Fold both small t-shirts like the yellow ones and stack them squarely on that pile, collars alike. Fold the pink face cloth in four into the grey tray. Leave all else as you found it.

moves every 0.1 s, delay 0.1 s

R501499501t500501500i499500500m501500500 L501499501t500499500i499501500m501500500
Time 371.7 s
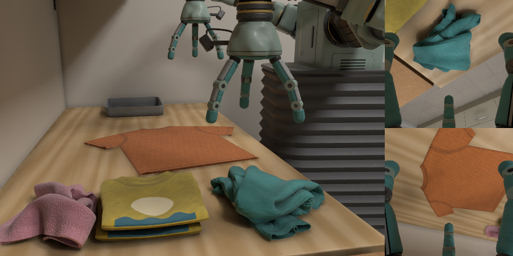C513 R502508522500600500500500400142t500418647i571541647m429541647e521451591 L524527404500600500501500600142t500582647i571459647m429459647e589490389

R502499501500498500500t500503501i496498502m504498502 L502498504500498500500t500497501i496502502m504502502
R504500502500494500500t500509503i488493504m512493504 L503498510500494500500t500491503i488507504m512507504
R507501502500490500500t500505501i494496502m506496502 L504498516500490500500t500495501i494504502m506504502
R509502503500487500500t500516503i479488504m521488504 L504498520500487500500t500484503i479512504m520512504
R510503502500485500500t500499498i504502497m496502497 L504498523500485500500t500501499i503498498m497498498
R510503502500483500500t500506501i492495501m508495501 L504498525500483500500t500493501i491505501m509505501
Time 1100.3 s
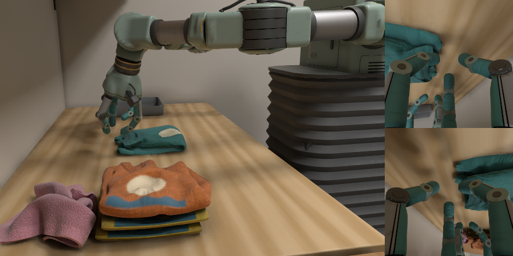C513 R445549504482594471583499444033t500476647i521512647m479512647e508496569 L451549467473594521442502418032t500524647i521488647m479488647e533491428

R521485514501500497500 L524485495501500497500
R523486515501499496500 L528485495501501497500
R526486515501499496500 L531486495500501496500
R528486516501499496500 L533487495500501496500
R530486517 L535487495501500496500
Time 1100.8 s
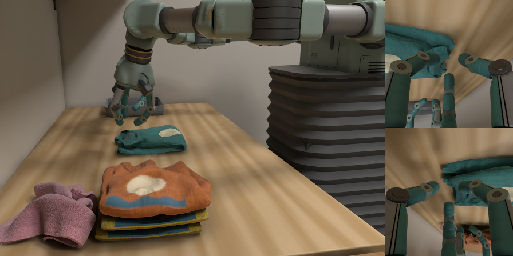C513 R454542511487595472583495444033t500476647i521512647m479512647e509492581 L462542464478595522442505419032t500524647i521488647m479488647e538486417

R530488517500500497500 L535488496501500497500
R523491513500500497500 L526491497
L515495499
hold
hold
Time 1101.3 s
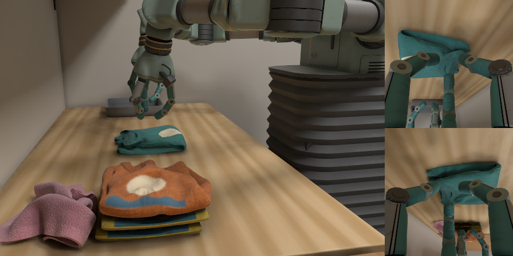C513 R463539516490596472583492444033t500476647i521512647m479512647e511490589 L473539462481595523442508419032t500524647i521488647m479488647e543485410

hold
hold
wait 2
R500498499 L501498501
hold
hold
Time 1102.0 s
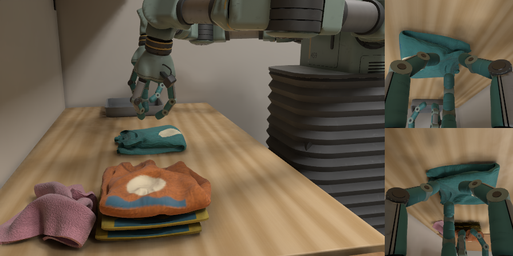C513 R463539516491596472583492445033t500476647i521512647m479512647e511490589 L473539463481595523442508419032t500524647i521488647m479488647e543485410

L501498500
hold
hold
R504499497501503500500t500498500i502501500m498501500 L505496497500498499500t500501500i501499500m498499500
R506500494501507499500t500496500i503502500m496502500 L508494493500496498500t500502500i502499500
R509500491502510498500 L511492490500495498500
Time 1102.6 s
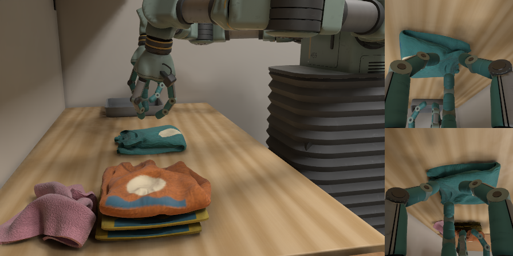C513 R463539515491596473582492443034t500475647i522513647m478512647e510490588 L473539462481596523443508418033t500525647i521488647m479488647e543484410

R510501490502511497500t500497500i503502500m497502500 L512491488499494498500t500503500i503498500m497498500
R510501489503512497500t500497500i503502500m497502500 L512490487499494498500
R510501489503513496500t500497500i503502500m497502500 L512490486499493498500t500503500i503498500m497498500
R510501489503514496500t500496500i504502500m496502500 L513490485499492497500
R511502488503515496500 L514490483499492497500t500503500i503498500m497498500
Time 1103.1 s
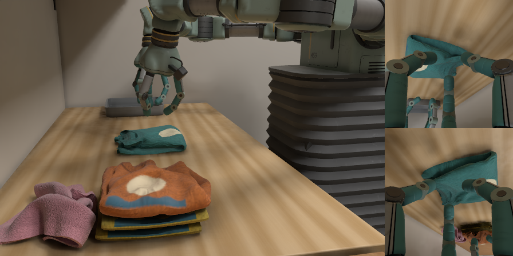C513 R467540511491597478571491430045t500469647i526516647m474515647e510488584 L477535457482596520451509414041t500529647i525486647m475486647e546482405

R511503487503516496500t500495500i505503500m495503500 L514489482499491497500
R511504487503517496500i503502500m497502500 L514489480499491497500t500503500i503499500m497498500
R511504486503518495500t500493500i506503500m494503500 L514490478499490497500t500503500i502499500
R511505487504519495500t500497500i503501500m497502500 L514490476499490496500t500503500i503499500m497499500
R511505486504520495500t500493500i507504500m493504500 L513491475499489496500t500503500i503498500m497498500
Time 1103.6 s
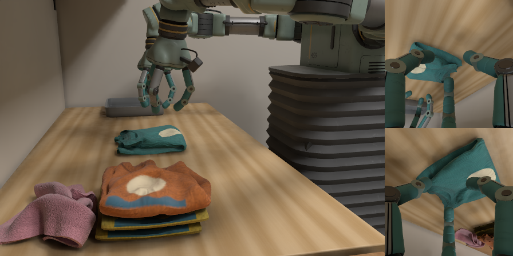C513 R471542505493598484551490414059t500462647i533519647m467519647e509484578 L483532448484597517463510408049t500533647i528484647m472484647e551479400

R511505487504521495500t500497500i503502500m497502500 L512491474499489496500t500503500
R509506487504522495500t500492500i507504500m493504500 L511494473499488496500t500504500i503498500m497498500
R509506487504522495500t500497500i503502500m497502500 L510495472499488496500
R508508488503520496500t500493500i506504500m494504500 L508496471498488497500t500504500i504497500m496498500
R507507488503519497500t500497500i503502500m497502500e502496479 L507497471497489498500i503498500
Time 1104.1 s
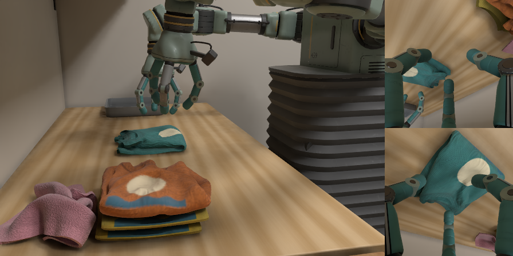C513 R475545499496600492521493403074t500455647i539523647m461523647e508482568 L487529436487598513480510403059t500538647i532481647m468481647e556477395

R506508490502517498500t500494500i505503500m495503500 L507498471497489498500t500505500i505497499m495497499
R506508491502517499500 L506499471497489499500t500503500i503499499m497498499
R506509491502516499500t500496500i504502500m496502500 L506499471497489499500t500505500i505497500m495497500
R505509492502515499500t500497500i504502500m497502500 L505499472497490499500i503498500m497498500
R504509493501514499500t500497500m497502500 L504498473497490499500t500505500i505497500m495497500
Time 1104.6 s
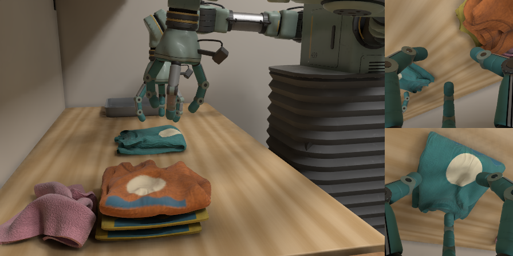C513 R477549494498600496496496400088t500448647i545526647m455526647e509480561 L489529423488599507496507400072t500544647i538478647m462478647e561476391

R504509494501513499500t500497500i503502500m497502500 L504498475497491499500m497498500
R504508495501512499500 L503498477497492499500t500504500i504498500m496498500
R503508495501511499500t500497500i502501500m497501500 L503498478497493499500t500504500i503498500
R503507496501511499500 L502499479498493499500t500504500i503498500m497498500
R502507496501510499500t500498500i502501500m498501500 L502499481498493499500t500504500i503498500m497498500
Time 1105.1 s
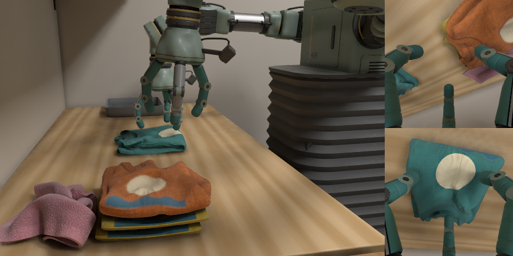C513 R478553492499600498477498403096t500444647i548528647m451528647e509481556 L490529412489599502508503400083t500550647i543475647m457475647e564475389

R502506497501509500500 L502498482498493499500
R502506498501508500500t500499500 L502498483498494499500i502499500m498499500
R501504499501506500500 L502498488
R501501500
hold
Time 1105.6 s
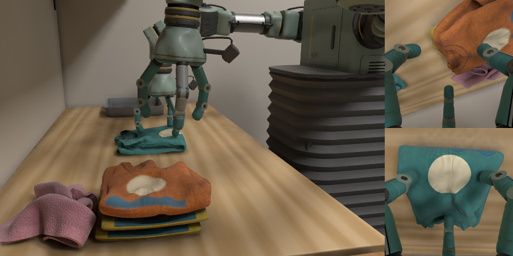C513 R478556490500600500466500406099t500442647i550529647m450529647e509483553 L490529405490600499517501401089t500553647i546473647m455474647e565474388

hold
hold
hold
hold
R501499502 L500498502
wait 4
R501500501
R501501501
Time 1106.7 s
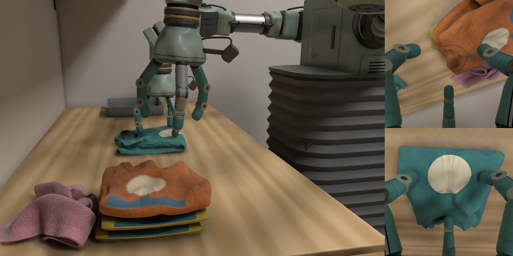C513 R478556490500600500465500406099t500442647i550529647m450529647e509483552 L490529405490600499517500401089t500553647i546473647m454474647e565474388

R501503501
R501504501
R501505501
R501505501
R501505502
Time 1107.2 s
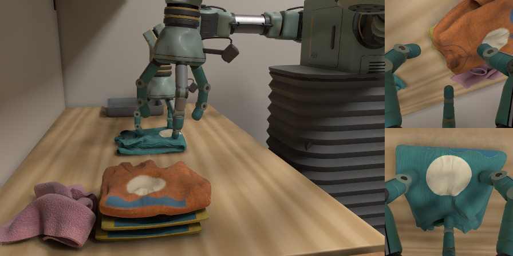C513 R478558490500600500465500406099t500442647i550529647m450529647e509484552 L490529405490600499517500401089t500553647i546473647m454474647e565474388

R501504502
R501504502
R501504501
R501505501
R501505501
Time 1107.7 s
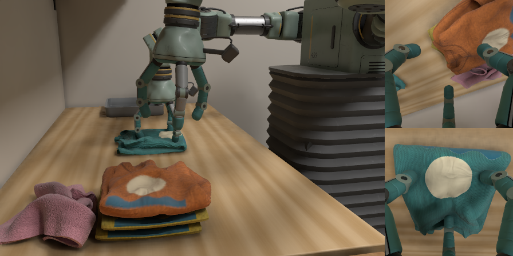C513 R478561490500600500465500406099t500442647i550529647m450529647e509485552 L490529405490600499517500401089t500553647i546473647m454474647e565474388

R501505501
R501505501
R501505501
R501505501
R501505501i501501500
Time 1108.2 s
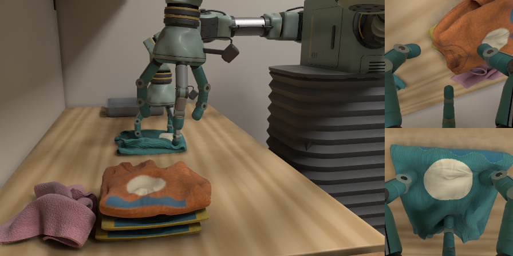C513 R478563490500600500466500406099t500442647i550529647m450529647e509487552 L490529405490600499517500401089t500553647i546473647m454474647e565474388

R501506501
R501506502m499500499
R501499501500500500500t500499499i500501500m499501499
hold
hold
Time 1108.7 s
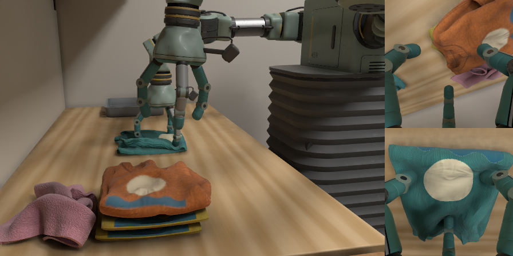C513 R478563490500600500466500406100t500442646i550529646m450529646e509488552 L490529405490600499517500401089t500553647i546473647m454474647e564474388

hold
hold
hold
R501496502t500500501
R501491501
R501487501m500500501
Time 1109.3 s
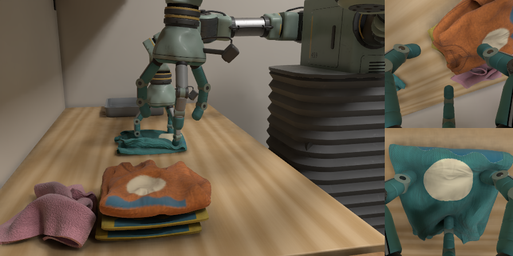C513 R478563490500600500466500406100t500442646i550529646m449529646e509488552 L490529405490600499517500401089t500553647i546473647m454474647e564474388

R501485501
R501486502
R501487501t500501500i499499500
R499490501t500506500i492495500m508495500
R496493500t500513499i484490499m516491499
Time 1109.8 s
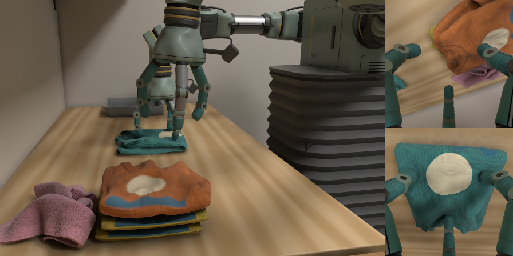C513 R478558490500600500466500406100t500442647i550529646m450529647e509484553 L490529405490600499517500401089t500553647i546473647m454474647e565474388

R490497499t500502500i497498500m502499500
R485498498i504502500
R485500498m493504500
R488500498
R494503499
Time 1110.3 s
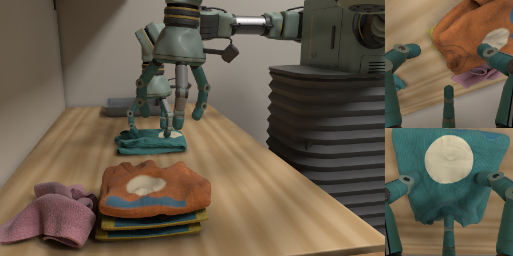C513 R473557489500600500466500406092t500446647i546527646m453527647e510485549 L490529405490600499517500401089t500553647i546473647m454474647e565474388

R497505501
R499508501
R500508501
R501506501
hold
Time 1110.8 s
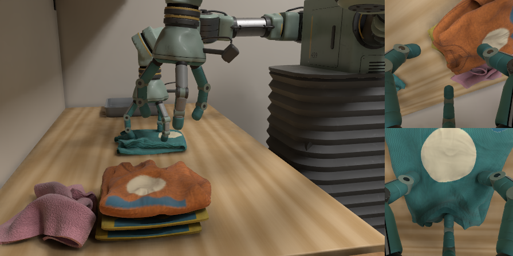C513 R471560489500600500466500406093t500445647i547527646m453527647e510488547 L490529405490600499517500401089t500553647i546473647m454474647e565474388

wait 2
R501499501
R501500501
R501502501
R501503501
R501503501
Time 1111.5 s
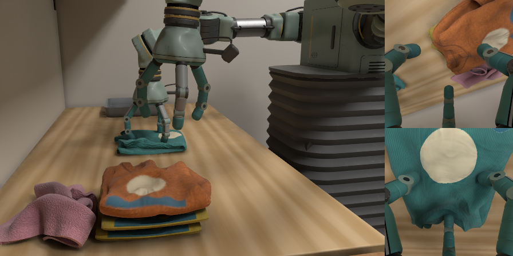C513 R471561489500600500466500406093t500445647i547527646m453527647e510489547 L490529405490600499517500401089t500553647i546473647m454474647e565474388

R501503501
R501503501
R502503501
R502503502
R502504502t500499500i501501501
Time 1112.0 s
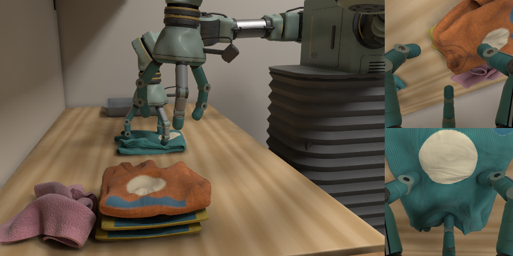C513 R471563489500600500466500406093t500445647i547527646m453527647e510490547 L490529405490600499517500401089t500553647i546473647m454474647e565474388

R501505502
R501505501
R501506501
R501499501
hold
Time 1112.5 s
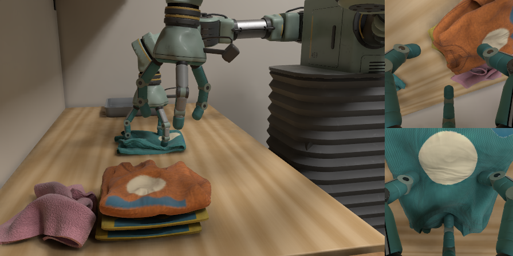C513 R471564489500600500466500406093t500445647i547527647m453527647e511491546 L490529405490599499517500401089t500553647i546473647m454474647e564474388

hold
hold
Ri501501500
R502500502
hold
hold
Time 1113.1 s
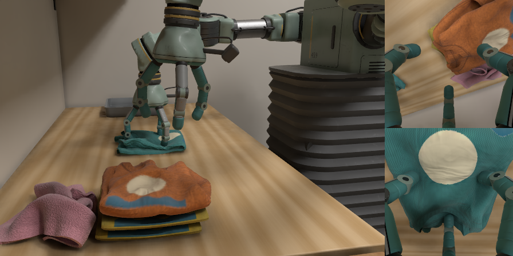C513 R471563489500600500466500406094t500445647i548527647m453527647e511491546 L490529405490600499517500401089t500553647i546473647m454474647e564474388

hold
R504501502
R508501503
R512501504
R514501504
R516501505
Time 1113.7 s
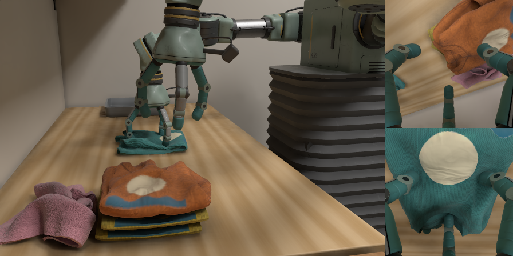C513 R473563489500600500465500406094t500445647i547528647m453527647e510490548 L490529405490600499517500401089t500553647i546473647m454474647e565474388

R517501505i502500500
R520501505
R521502505
R523502506t500500499i502499500
R525502507
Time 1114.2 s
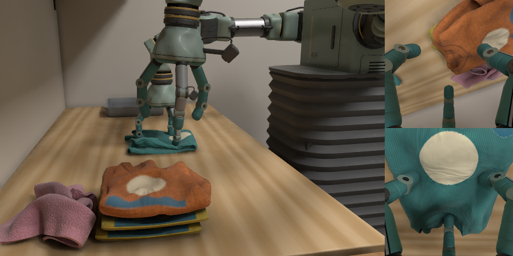C513 R480563490500600500466500406094t500445647i547529647m453527647e509488553 L490529405490600499517500401089t500553647i546473647m454474647e565474388

R528501507
R530501508i502498500
R532502508t500499501
R533502508
R535502508i502498500
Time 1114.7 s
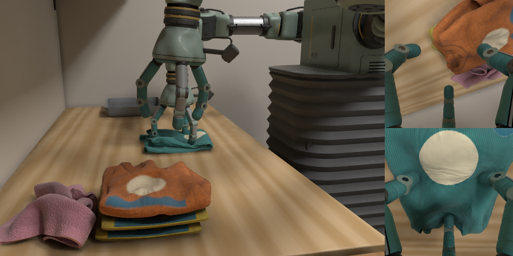C513 R490563492500600500465499406093t500445646i547528646m453527647e509486558 L490529405490600499517500401089t500553647i546473647m454474647e565474388

R535502509
R536502509
R536502509
R536502509
R536502509
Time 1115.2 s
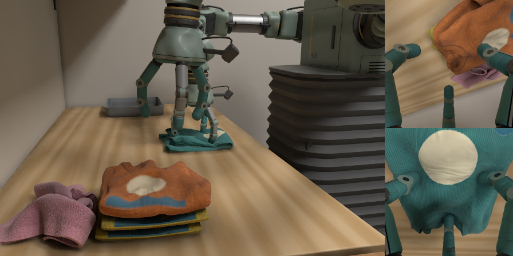C513 R506564495500600500466500406093t500445646i548527646m453527647e508482562 L490529405490600499517500401089t500553647i546473647m454474647e564474388

R534502508t500499501
R533502508
R531502508i502500501
R529502508t500498500
R527502507
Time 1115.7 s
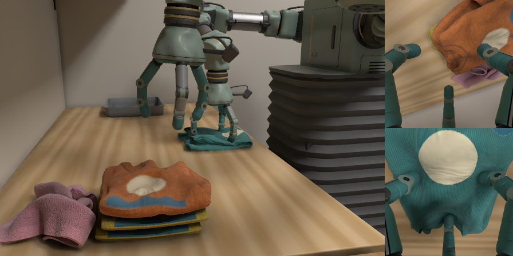C513 R517564497500600500466500406093t500445647i548527646m453527647e508480563 L490529405490600499517500401089t500553647i546473647m454474647e564474388

R525502506
R523502506
R521502506
R519502505
R517501505
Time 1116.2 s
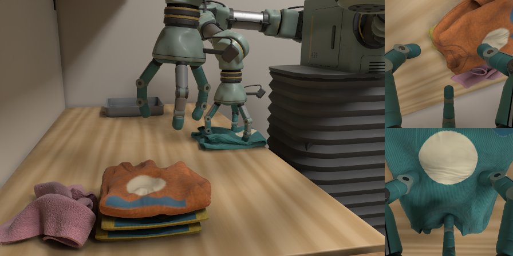C513 R527563499500600500465500406094t500445647i548528647m453527647e509478562 L490529405490600499517500401089t500553647i546473647m454474647e564474388

R516501505
R515502505
R511502504t500500499
hold
hold
